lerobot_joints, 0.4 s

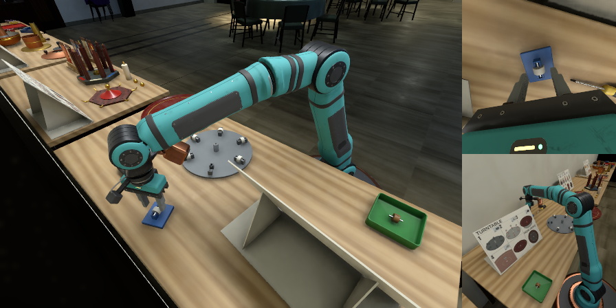R joints 14 22 81 0 76 131, 849 -198 61, 0 1 -100, 57 -82 0, 46. Base. Camera 909 251 603, -47 -58 -67, -77 64 -2
{"j1.pos": 14.2, "j2.pos": 22.1, "j3.pos": 81.4, "j4.pos": 0.3, "j5.pos": 76.3, "j6.pos": 131.1, "grip.pos": 42, "forward.pos": 0.0, "left.pos": 0.0, "turn_left.pos": 0.0}

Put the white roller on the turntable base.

{"j1.pos": 14.2, "j2.pos": 22.7, "j3.pos": 83.7, "j4.pos": 0.3, "j5.pos": 73.4, "j6.pos": 131.1, "grip.pos": 42, "forward.pos": 0.0, "left.pos": 0.0, "turn_left.pos": 0.0}
